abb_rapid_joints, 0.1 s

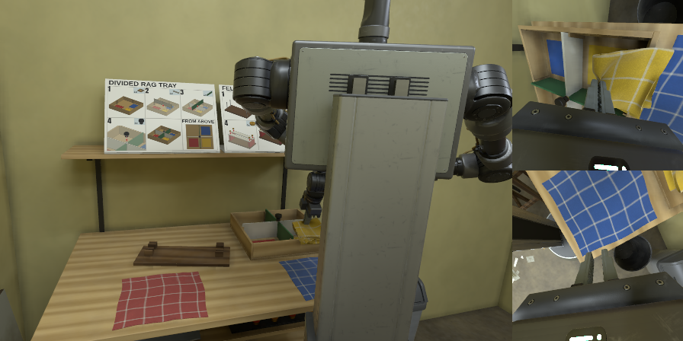R joints 52 37 -92 117 -59 -30 59, 325 -132 137, -4 34 -94, 99 10 0, 16. L joints 75 -1 -125 75 -56 -32 94, 556 72 116, 41 12 -90, -88 -22 -43, 3. Torso joints 933. Base. Camera -767 177 614, 97 8 -22, 9 -99 4
T_ROB_R: MoveAbsJ [51.5,37.2,-91.9,117.4,-58.6,-30.2,58.9], vmax, fine, tool0;
T_ROB_R: g_MoveTo 16.1;
T_ROB_L: MoveAbsJ [74.9,-1.3,-124.7,75.2,-55.9,-31.7,94.4], vmax, fine, tool0;
T_ROB_L: g_MoveTo 2.7;
Set_torso [933.1];
Set_base [0.0,0.0,0.0];

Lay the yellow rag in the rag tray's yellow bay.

T_ROB_R: MoveAbsJ [51.5,37.3,-91.9,117.6,-58.6,-30.2,58.9], vmax, fine, tool0;
T_ROB_L: MoveAbsJ [72.1,-1.0,-124.9,67.3,-50.7,-29.9,86.6], vmax, fine, tool0;
T_ROB_L: g_MoveTo 0.4;
